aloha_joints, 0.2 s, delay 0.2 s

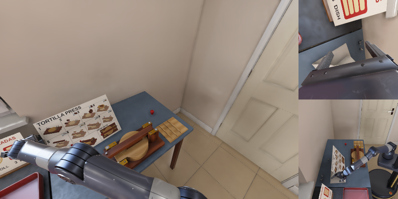R joints -59 78 22 -28 46 135, 540 650 933, 59 31 -75, 66 35 66, 104. Torso joints 527. Base. Camera 25 135 1566, 76 -20 -61, -25 -97 0
[-1.029, 1.357, 0.388, -0.497, 0.809, 2.358, 0.95, 0.527, 0.000, 0.000, 0.000]

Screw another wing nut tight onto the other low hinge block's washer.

[-1.016, 1.335, 0.433, -0.500, 0.783, 2.357, 0.95, 0.527, 0.000, 0.000, 0.000]
